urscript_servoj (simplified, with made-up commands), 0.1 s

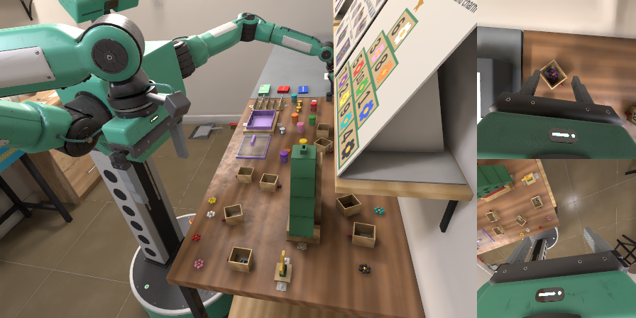R joints -14 129 31 112 -51 87 -144, 461 -348 401, 0 0 -100, 0 -100 0, 110. L joints 100 76 -122 73 99 -42 -2, 627 699 70, 46 5 -89, 7 -100 -2, 66. Torso joints 613. Base. Camera 781 -629 697, -41 69 -59, 90 41 -14
right: servoj([-0.2429, 2.2492, 0.5378, 1.9519, -0.8841, 1.5107, -2.5118])
right: rq_move(0)
left: servoj([1.7539, 1.3248, -2.1378, 1.2682, 1.7338, -0.7297, -0.0309])
left: rq_move(102)
set_torso([0.613])
set_base([0.000, 0.000, 0.0000])

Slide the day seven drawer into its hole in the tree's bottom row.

left: servoj([1.7812, 1.3289, -2.1562, 1.3596, 1.4469, -0.7575, 0.5035])
set_base([0.000, 0.000, -0.0002])
